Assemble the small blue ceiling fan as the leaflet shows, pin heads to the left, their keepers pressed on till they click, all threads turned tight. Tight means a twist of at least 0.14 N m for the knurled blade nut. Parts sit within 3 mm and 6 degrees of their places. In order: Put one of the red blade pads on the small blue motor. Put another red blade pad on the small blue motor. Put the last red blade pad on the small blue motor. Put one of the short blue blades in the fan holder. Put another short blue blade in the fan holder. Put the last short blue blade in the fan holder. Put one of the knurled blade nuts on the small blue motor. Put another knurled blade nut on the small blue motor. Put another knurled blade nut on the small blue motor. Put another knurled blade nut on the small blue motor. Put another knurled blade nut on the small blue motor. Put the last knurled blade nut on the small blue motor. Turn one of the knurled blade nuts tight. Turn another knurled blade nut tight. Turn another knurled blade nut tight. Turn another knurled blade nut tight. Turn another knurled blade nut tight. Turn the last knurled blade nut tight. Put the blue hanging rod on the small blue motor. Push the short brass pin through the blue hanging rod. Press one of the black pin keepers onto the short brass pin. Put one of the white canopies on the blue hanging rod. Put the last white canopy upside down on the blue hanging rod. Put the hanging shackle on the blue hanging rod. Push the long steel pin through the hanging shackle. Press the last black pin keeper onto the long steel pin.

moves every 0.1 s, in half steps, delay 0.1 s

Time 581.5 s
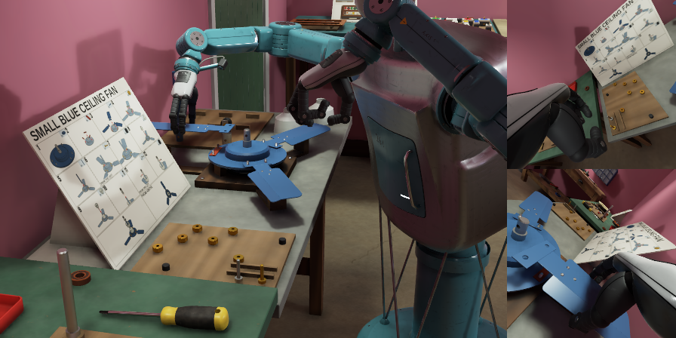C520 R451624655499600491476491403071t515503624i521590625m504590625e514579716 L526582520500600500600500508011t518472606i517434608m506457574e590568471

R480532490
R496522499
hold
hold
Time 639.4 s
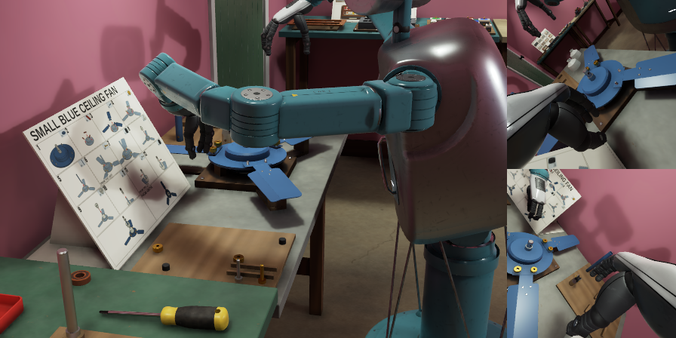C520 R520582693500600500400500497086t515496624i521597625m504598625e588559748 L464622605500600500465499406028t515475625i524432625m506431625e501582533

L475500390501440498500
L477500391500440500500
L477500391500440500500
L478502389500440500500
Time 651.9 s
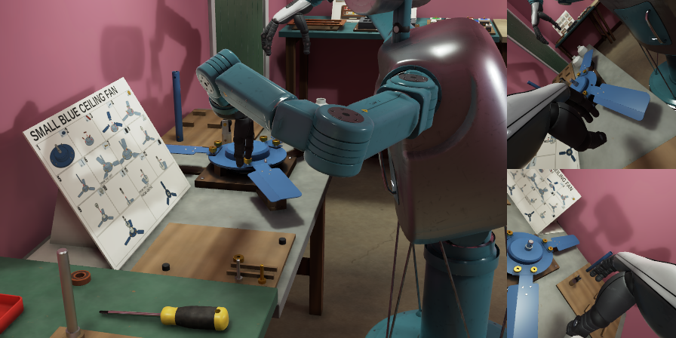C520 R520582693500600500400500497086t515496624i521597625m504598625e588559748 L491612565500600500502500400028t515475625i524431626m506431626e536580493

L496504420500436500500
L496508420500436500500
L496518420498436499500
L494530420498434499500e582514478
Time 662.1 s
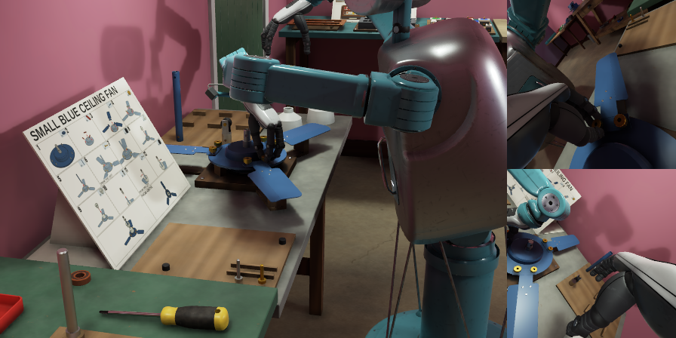C520 R520582693500600500400500497092t515493624i522601625m504599625e587559748 L504630624500600500430501571012t515466625i524440626m507440626e499574576

Rt500494499m502507500
hold
hold
Ri501502499
hold
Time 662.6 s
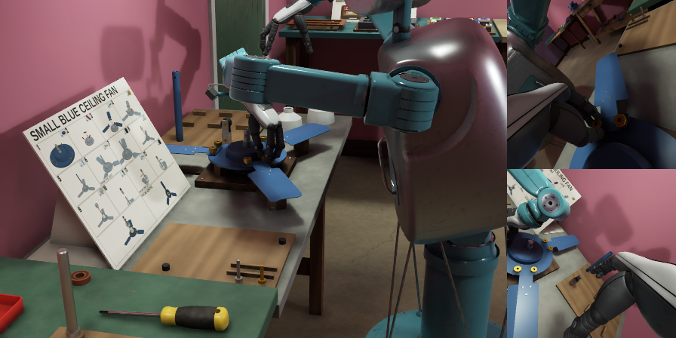C520 R520582693500600500400500497096t515488623i523604625m506606625e587559748 L504630624500600500429501571012t515467625i524440626m507440626e499574576

Lt501494498i499505498m500502499
Lt500499500i500500501m500500501
Ri500504499 Lt500501500i500499500m500499500
Lt500501500i500498500m500498500
Lt500502499i500498499m500497499
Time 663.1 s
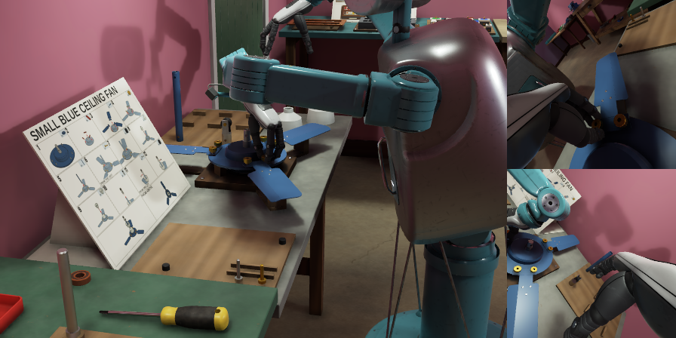C520 R520582693500600500400500497096t515487623i524605624m506606625e587559748 L504630624500600500429500571016t515469625i525438627m507438626e499574576

L500500500t500503500i500497500m500497500
Lt500507500i499492499m500493500
Lt500505500i499494499
Li500497499
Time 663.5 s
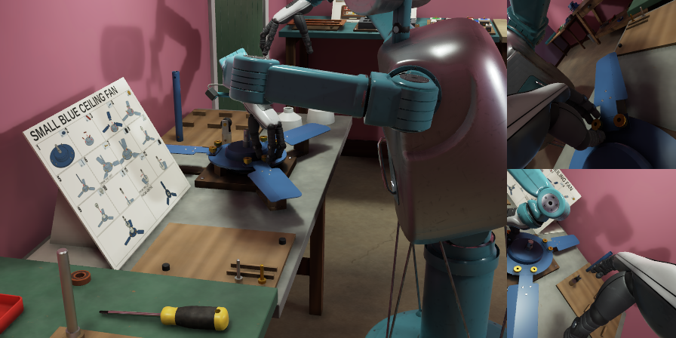C520 R520582693500600500400500497096t515487623i524606624m506606625e587559748 L504630624500600500429500571027t514474624i524431626m507432626e499574576

Lt501501500m500499500
L501490498
L503474497e503474497
L516472477500494500500e502456476
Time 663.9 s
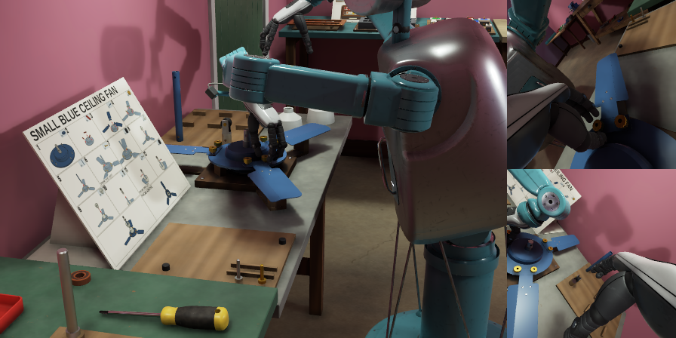C520 R520582693500600500400500497096t515487623i524606624m506606625e587559748 L504628623500600500429500571029t515475624i524431625m507431626e499571576

L534486449500488500500e497462441
L549498424500484500500e492482413
L556504414500482500500e495490403
L558506414501482498500e500494405
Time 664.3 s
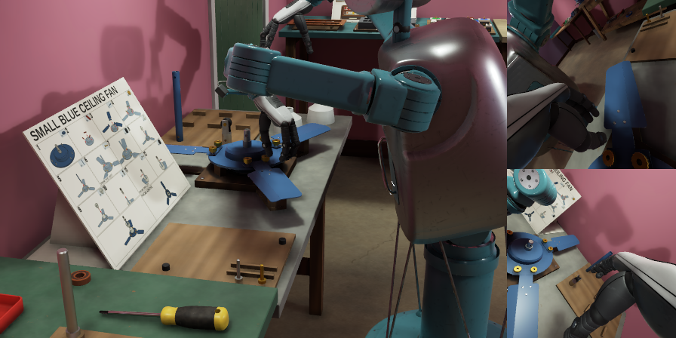C520 R520582693500600500400500497096t515487623i524606624m506606625e587559748 L514627609499600500422499563029t515475624i524431625m507431626e498566560

L555506419501484498500e507496413
L544506435499488498500
L530508456499490498500
L516510477
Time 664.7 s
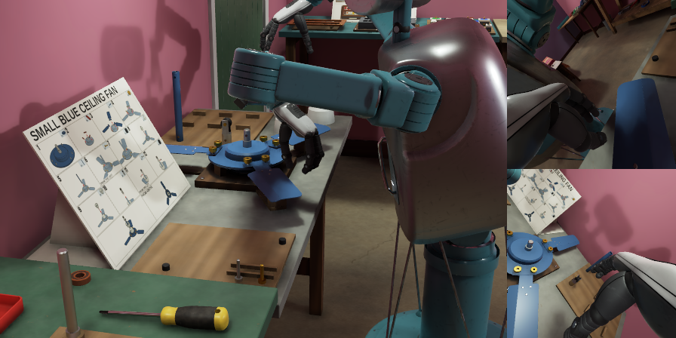C520 R521582693500600500400500497096t515487623i524606624m506606625e588559748 L523628596500600500417500555029t515475624i524431625m507431626e500565545

L505506491
hold
hold
hold
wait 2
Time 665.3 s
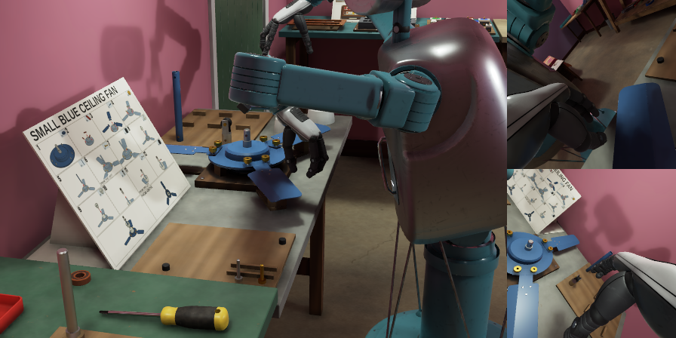C520 R520582693500600500400500497096t515487623i524606624m506606625e588559748 L524629595500600500416500555029t515475624i524431625m507431626e500566544

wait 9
L501514498
L499526498
L498526499
L498520499
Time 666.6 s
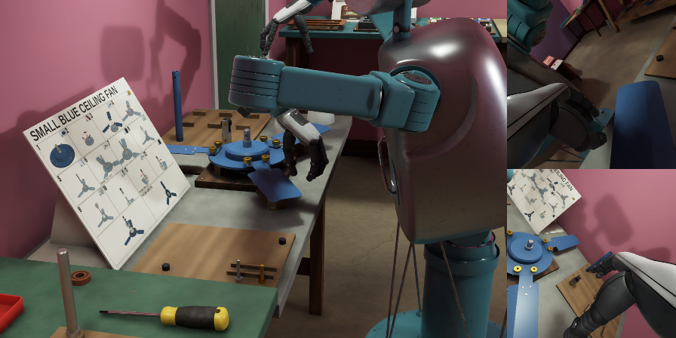C520 R520582693500600500400500497096t515487623i524606624m506606625e587559748 L524632594500600500416500555029t515475624i524431625m507431626e499569544

L496510499
L494504498
L492500498
L492500498
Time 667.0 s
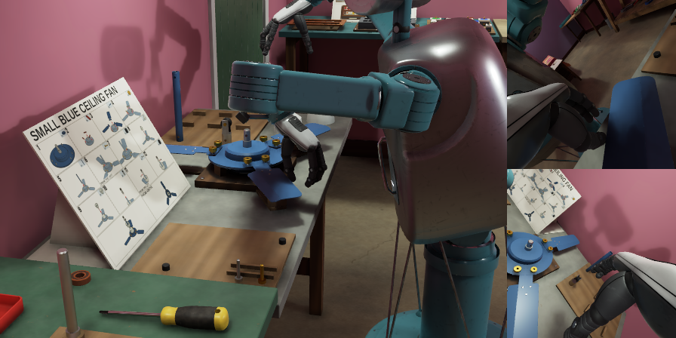C520 R520582693500600500400500497096t515487623i524606624m506606625e588559748 L523634594500600500416500555029t515475624i524431625m507431626e499570543

hold
hold
hold
L506500502
L510498503e501490504
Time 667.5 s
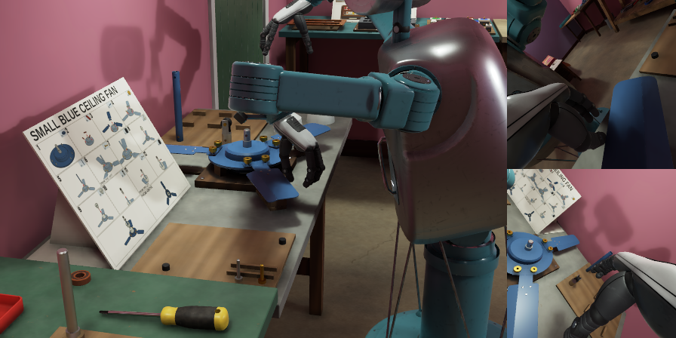C520 R520582693500600500400500497096t515487623i524606624m506606625e587559748 L522634594500600500416500555029t515475624i524431625m507431626e499570543

L508486502
L504476501
L502472501
L500476500
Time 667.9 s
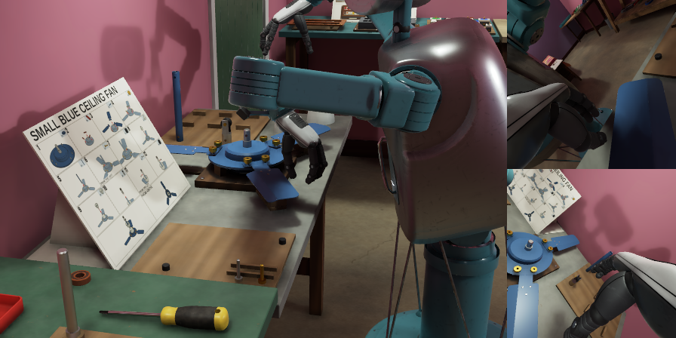C520 R520582693500600500400500497096t515487623i524606624m506606625e588559748 L524631594500600500416500555029t515475624i524431625m507431626e500567544

L500486500
hold
hold
L500500500
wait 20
R500482500t500508502i500494501m500497500
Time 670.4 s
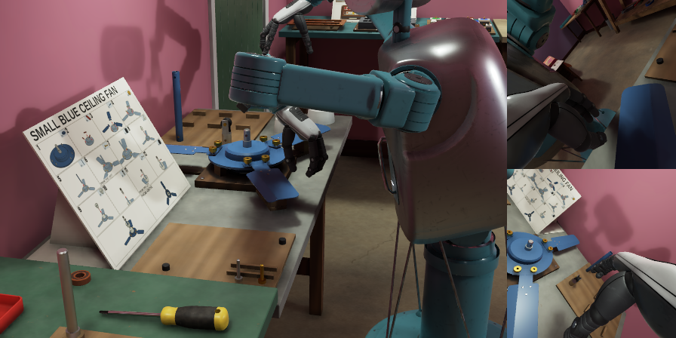C520 R520582693500600500400500497096t515487623i524606624m506606625e588559748 L524628594500600500416500555029t515475624i524431625m507431626e500566543

R500472500500494500500t500514502i500489501m500491500
R498502499500478500500t500515501i500486501m500488500
R498546499500460500500t500511500i500488500m500488500
R496578499500448500500t500509500i500489500m500488500
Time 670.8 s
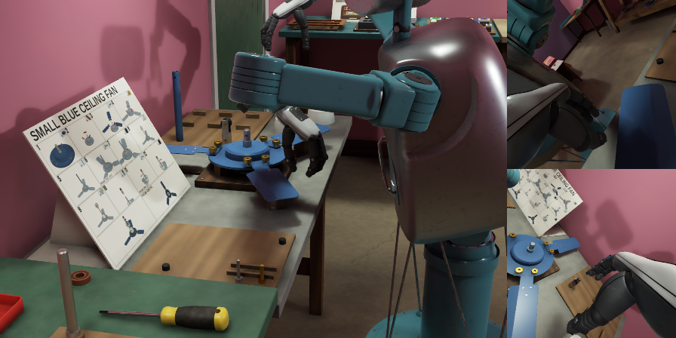C520 R520581692500600500401500486077t515502625i524592626m506595625e589562749 L524628594500600500416500555029t515475624i524431625m507431626e500566543

R496590499500442500500t500511500i500489500m500488500
R496594499500438500500t500512500i500489500m500488500
R496594499500438500500t500510500i500489500m500488500
R497594497500440500500t500509500i500488500m500488500
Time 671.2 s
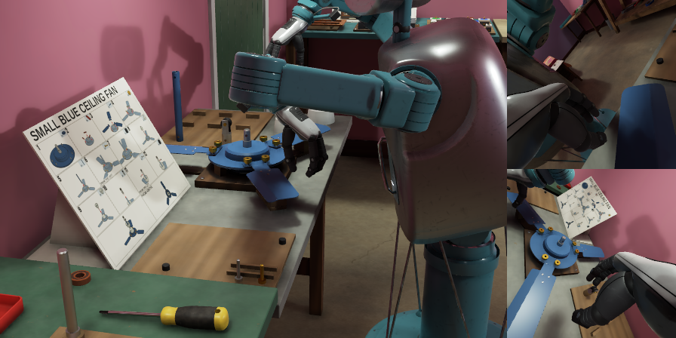C520 R519600692500600500416500445049t515515625i524578626m506580625e592573751 L524628594500600500416500555029t515475624i524431625m507431626e500566543

R496594499500440500500t500509500i500494500m500488500e491524502
R496590499500442500500t500509500i500494500m500495500e482516499
R496582499500448500500t500504500m500496500
R498564499500462500500t500502499
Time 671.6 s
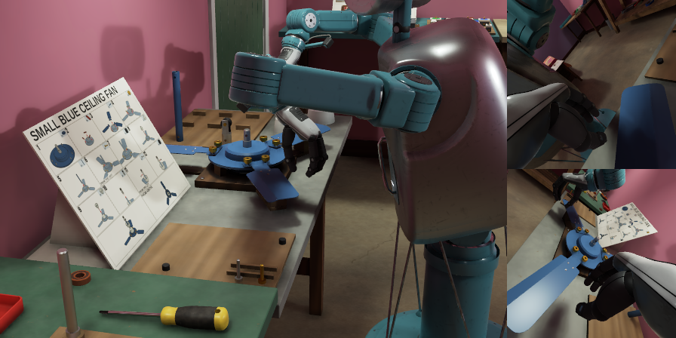C520 R519620692500600500447500415028t515525625i524568626m506568626e588577751 L524628594500600500416500555029t515475624i524431625m507431626e500566543

R498544499499476502500t501506498i500496499m500495499
R500522500499488502500t500501500i500499500m500499500
hold
hold
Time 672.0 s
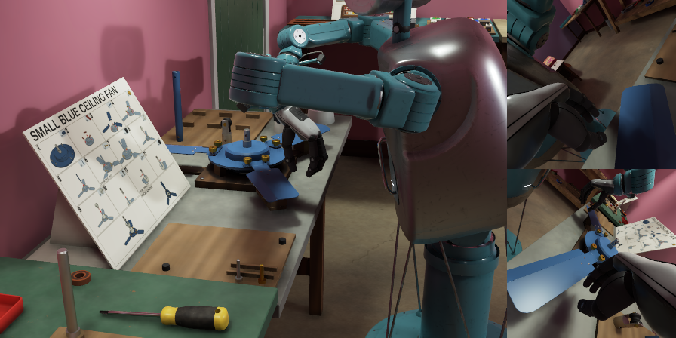C520 R518628692500600499461499408022t515528624i524565625m506565625e587579751 L524628594500600500416500555029t515475624i524431625m507431626e500566543

R500500500i500501500
R500502500
R500514500
R500524500
R500526500
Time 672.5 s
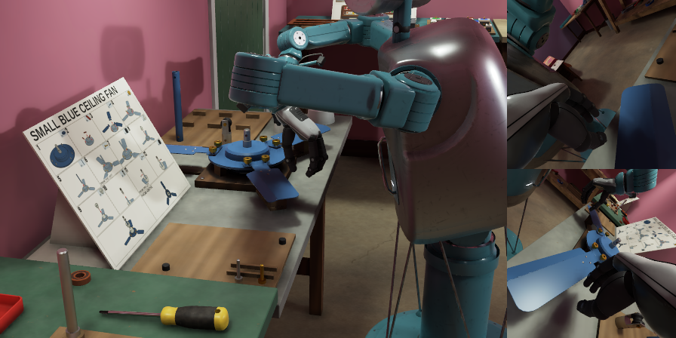C520 R518631692500600500461500408024t515527625i524566626m506566625e587580751 L524628594500600500416500555029t515475624i524431625m507431626e500566543

R501520498502500501500
R503512497
R503504497
R505500497
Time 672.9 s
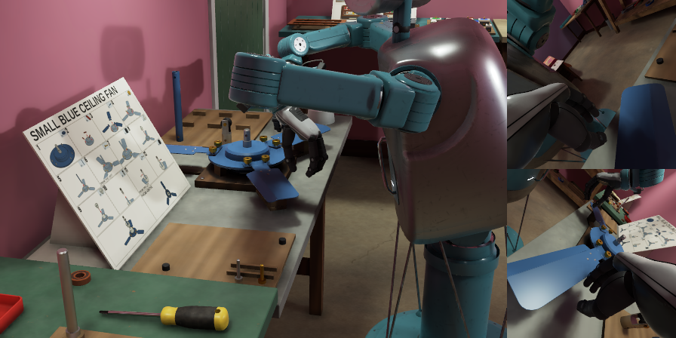C520 R519634691500600500461500408024t515527625i524567626m506566625e586581751 L524628594500600500416500555029t515475624i524431625m507431626e500566543

R505500495
hold
hold
hold
R497500503
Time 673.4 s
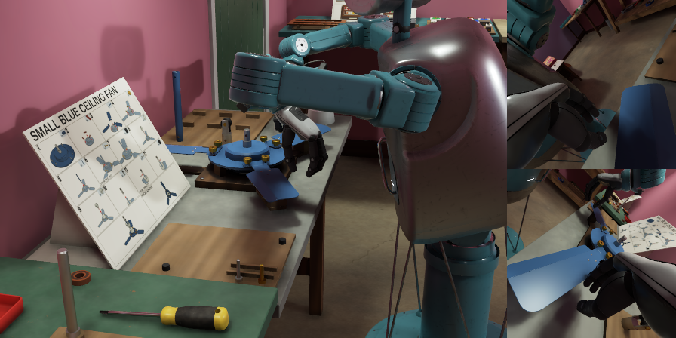C520 R520634691500600500461500408024t515527625i524566626m506566625e587581751 L524628594500600500416500555029t515475624i524431625m507431626e500566543

R494496507
R494486507
R495476503
R498474499
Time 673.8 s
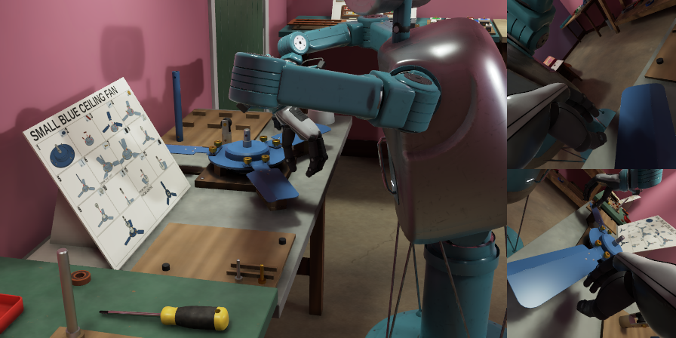C520 R518631692499600500461500408024t515527625i524566626m506566625e586580751 L524628594500600500416500555029t515475624i524431625m507431626e500566543

R500476500
R500484500
hold
hold
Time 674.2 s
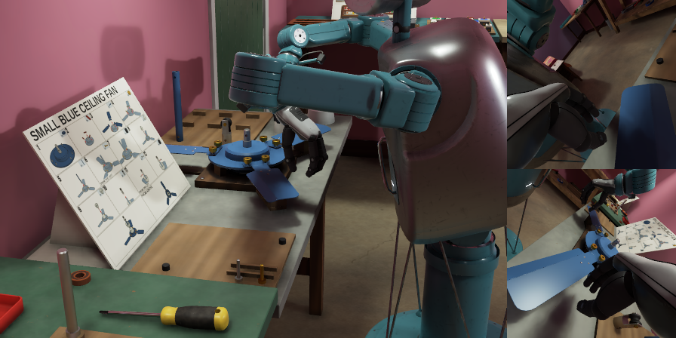C520 R518628692500600500461500408024t515527625i524566626m506566625e586579751 L524628594500600500416500555029t515475624i524431625m507431626e500566543

hold
R500490500 L500478500500498500500t500498500i499501500m500502500
R501478498500498500500 L499456502500494500500t500493499i499503500m499504499
R499476496500494500500 L497434505500474500500t500498500i500501500m500502500e515462483
R498480493500488500500 L491422512500450500500i500501500e520458470
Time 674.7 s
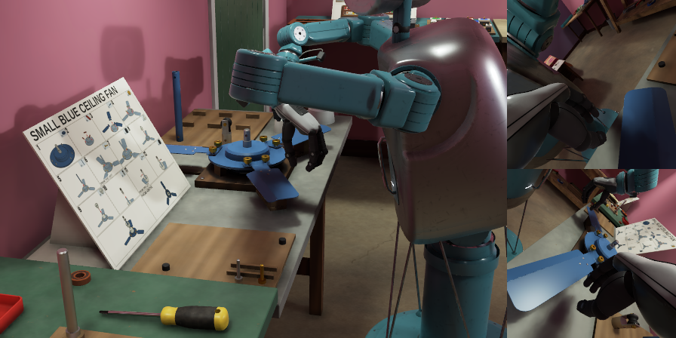C520 R518625691499600500462500408024t515527625i524566626m506566625e586578751 L524622595500600500414500551023t515471624i523433625m506434625e501562541

R497486487500480500500 L487408517500430500500e525458459
R497490481501472498500 L487402519500420500500e531460454
R497496474501464498500 L486408521500414500500t500501500e535458453
R495500472500458500500 L486422521500412500500e531476452
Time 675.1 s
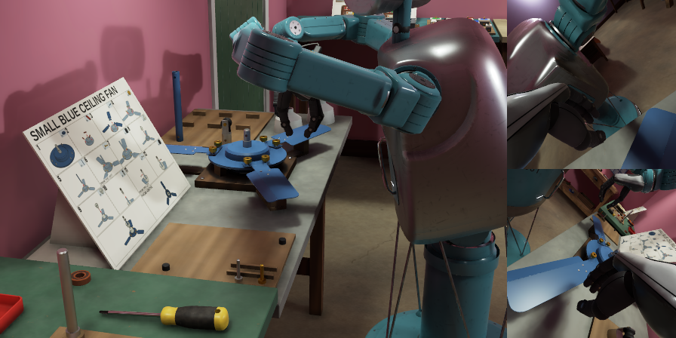C520 R518622688500600501478501403024t515527625i524566626m506566625e579577749 L521602598500600500400500501024t515472624i524433625m507434626e508553532

R494502469500452500500e443494481 L486440521500412500500e525496451
R492502467500450500500e438494477 L484458521501412498500e521506452
R493500465500450500500e439496473 L484476521501412498500e525504453
R495504465500450500500e438500469 L486490521500412500500e526504455
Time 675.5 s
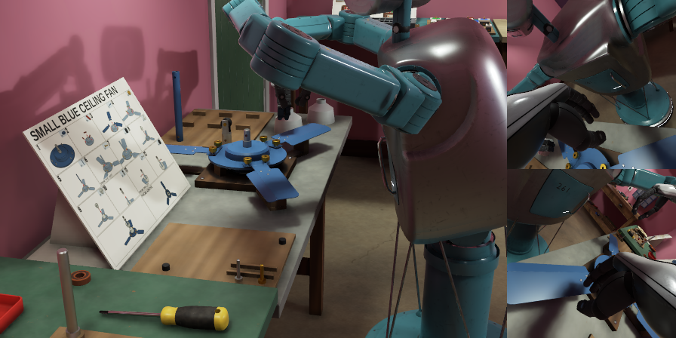C520 R517622681500600500513500401024t515527625i524566626m506566625e566576744 L518590603500600500420500440024t515473624i524433625m507434626e513552523

R493504465500450500500 L486498521502412501500e527502460
R493502465500450500500 L486500521502412501500e526500465
R495502465500450500500 L486500521500412500500e526490474
R494504467500450500500 L486500521500412500500e518488486
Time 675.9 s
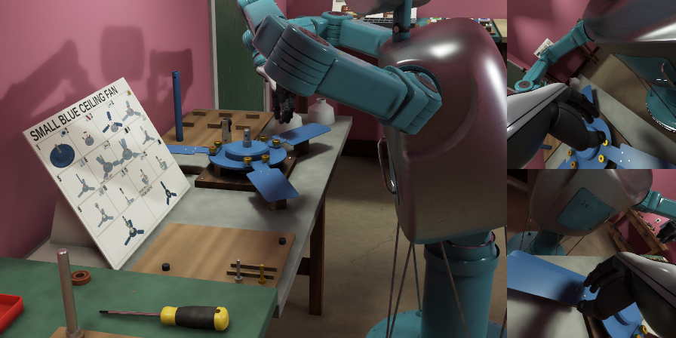C520 R515623674500600500549500413024t515527625i524566626m506566625e553577736 L515590608500600500473500404024t515473624i524433625m507434626e519551516

R494504467500450500500 L486502521502410501500e509490496
R493502465500450500500 L486502521502410501500e499486512
R493502465500450500500 L488502522500412500500e490478530
R494502467500450500500 L486504521499412502500e483472549
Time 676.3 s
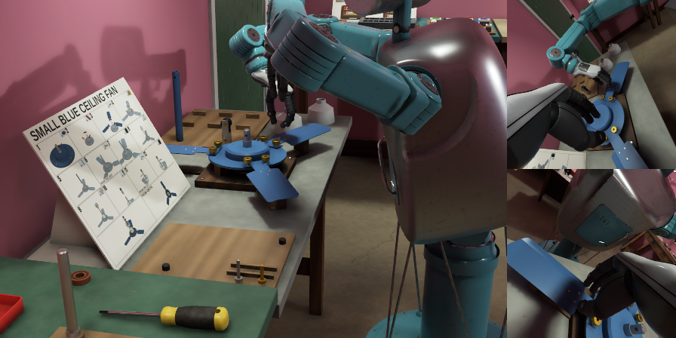C520 R514623666500600499580500440024t515527625i524566626m506566625e542577726 L511590613501600500545499411024t515473624i524433625m507434626e519548518

R494502467502450501500 L486516523499410502500e478466567
R494502467502452501500 L486532523500410500500e474466584
R494502469500454500500 L486554523500410500500
R495504472500456500500 L486572521500412500500
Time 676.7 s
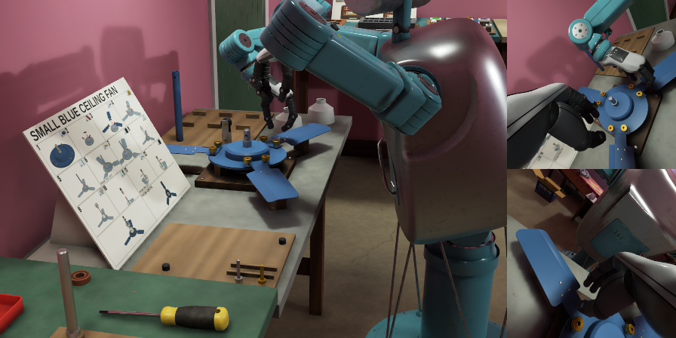C520 R513624660500600500595500469024t515527625i524566626m506566625e534577714 L508594617501600500586499450024t515473624i524433625m507434626e514541535

R495504474500462500500 L486590521499414502500
R494502476500468500500e482486460 L487598519499418502500
R497502481500474500500e488478468 L489594518499428502500e481518617
R499502487499480502500e490486475 L490582514500438500500e489526594
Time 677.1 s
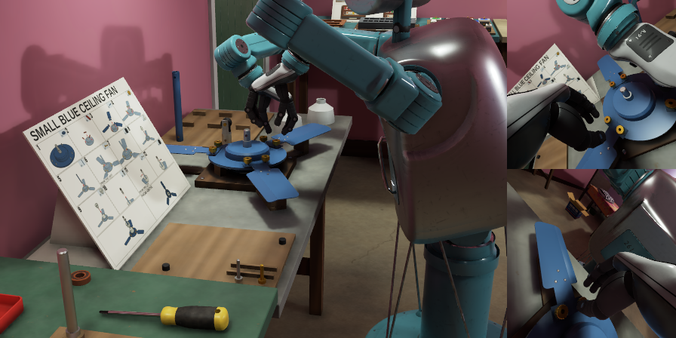C520 R512624654501600500600499496024t515527625i524566626m506566625e530575705 L506613621500600500600500509024t515473624i524433625m507434626e508541561

R498504491499484502500e494494484 L493560511502456501500e489528565
R498506493500488500500 L496542507501474502500
L499522502499488502500
R501502498 L500508500500496500500
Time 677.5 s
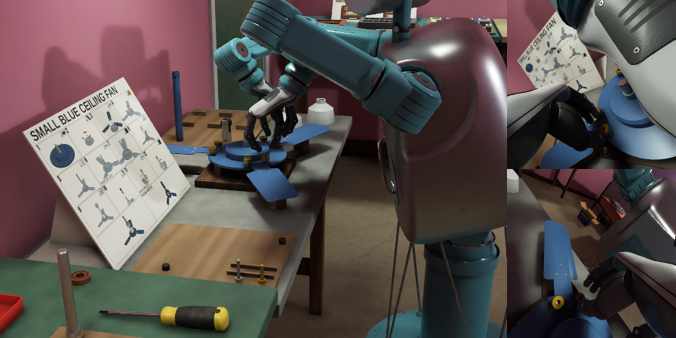C520 R511625652500600500600500507024t515527625i524566626m506566625e529574702 L504625623500600500593500536024t515473624i524433625m507434626e507546571

L500500500
hold
R500502500t500502500i500499500m500499500 L500500500t500498500i500502500m500501500
R500512500i500498500 L500510500t500496499m500503499
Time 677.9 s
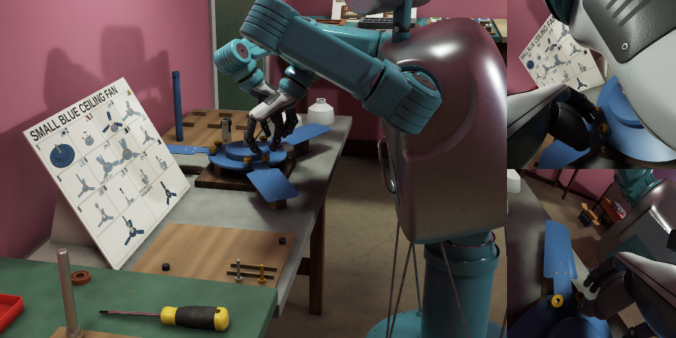C520 R512625652500600500600500506024t515527625i524566626m506566625e529575702 L504626623500600500593500537024t515473624i524433625m507434626e506546571

R499520502 L500522500t500499500m500501500
R499522502 L500524500
R500518500 L500518500
R500512500 L502510501
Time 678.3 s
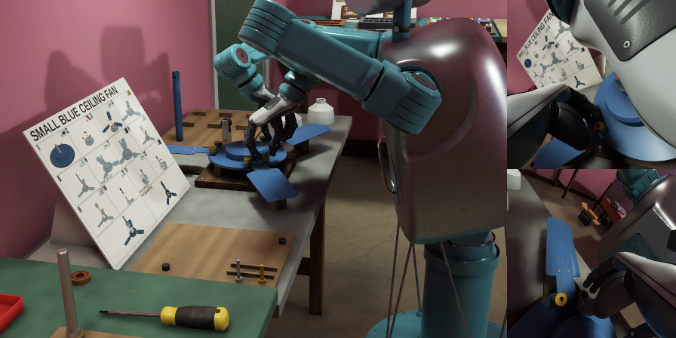C520 R511629652500600500600500506021t515529625i524565626m506565625e528577702 L504629623500600500593500537021t515471624i523435625m507435625e505549572

hold
hold
hold
R500500500500502500500t500506500i500495500m500495500 L498500499500502500500t500496500i500505500m500505500
R500500500500504500500 L498502499500504500500
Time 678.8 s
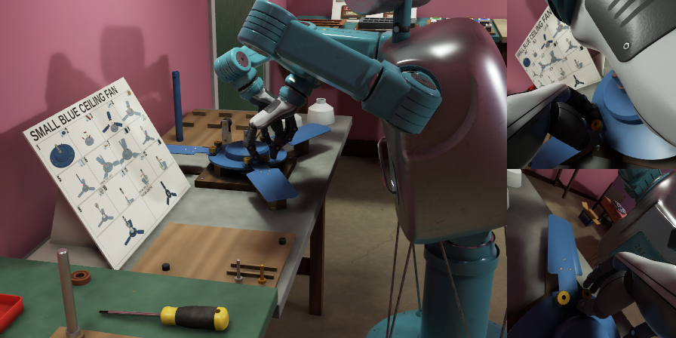C520 R511630652500600500600500505016t515531625i524562626m506562626e528577702 L504630623500600500593500536017t515470624i524438625m507438626e505549572

R500500500500506500500i500495500m500495500 L500502500500506500500t500496500i500505500m500506500
R501500498500510500500t501507498i500498499m500498499 L500500500500510500500t500496499i500502499m499502499
R501500498500518500500t502514495i499495498m500495497 L500500500500518500500t501486496i499506498m499506497
R502500501500530500500t502517494i499494497m500494496e507496519 L500500500500530500500t502477491i498510496m499510494
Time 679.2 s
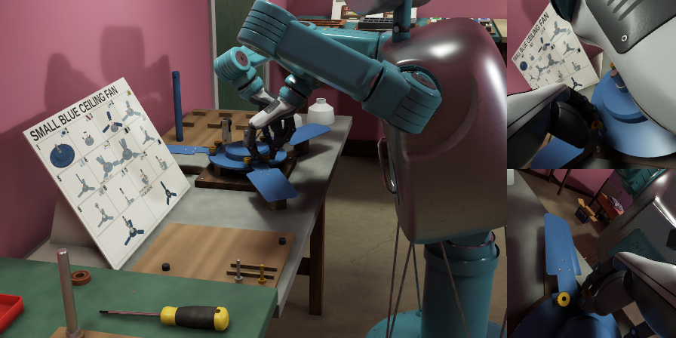C520 R511630652500600500600500497013t515533625i524560625m506560625e529578704 L504631623500600500596500529013t515468624i524440625m506440625e505549571

R502500501500560500500t501515495m500495497 L500500500500560500500t502477491i498510496m500510495
R502500501500590500500t502517494i499493497m500494497e532498566 L500498500500590500500i498511496m500511495e497494418
R502498501500606500500t503520493i498492498m499492497 L498498499500606500500
R501498498500610500500t503521491i498492497m499491496e553492582 L500498500500608500500m499510496e501510386
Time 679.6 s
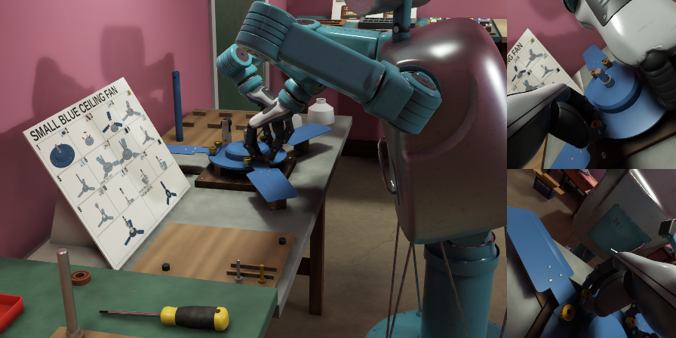C520 R511631653499600501582501443011t514533624i524559625m506561625e535577716 L504631623500600500596500471010t516466624i523441625m507441624e504549555

R501498498498608499500t503523491i498491497m499490496 L500498500500608500500t501479492i498510497e510512391
R501498498498604499500t503522492 L500498500502606501500t501480493i499509497m499509496
R501498498498586499500i498490497 L500498500502588501500t501482493e518498441
R501498498498566499500t504522492i498491497 L500500500500568500500t501483494i499508497m500508497
